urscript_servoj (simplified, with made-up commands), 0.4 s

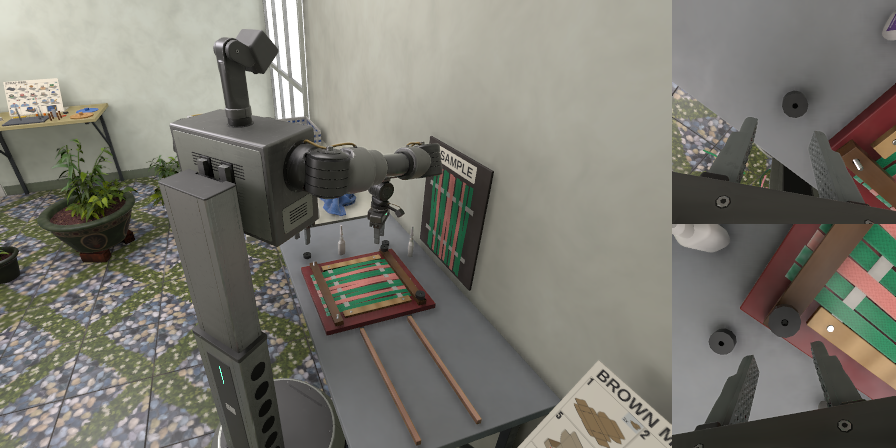R joints 80 18 -110 86 -66 -8 55, 520 -158 91, 0 0 -100, -98 -22 0, 50. L joints 78 9 -115 116 -71 -23 9, 346 88 91, 0 0 -100, -13 -99 0, 49. Torso joints 931. Base. Camera -608 -776 908, 69 51 -51, 58 -82 -3
right: servoj([1.4031, 0.3154, -1.9286, 1.4960, -1.1513, -0.1316, 0.9637])
right: rq_move(140)
left: servoj([1.3614, 0.1488, -2.0132, 2.0314, -1.2318, -0.3936, 0.1556])
left: rq_move(141)
set_torso([0.931])
set_base([0.000, 0.000, 0.0000])

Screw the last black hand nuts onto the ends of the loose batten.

right: servoj([1.4601, 0.2380, -2.0491, 1.3508, -1.0562, -0.0011, 0.2811])
right: rq_move(139)
left: servoj([1.3583, 0.1346, -2.0047, 2.0061, -1.2347, -0.3823, 0.8914])
left: rq_move(140)
set_base([0.000, 0.000, 0.0005])
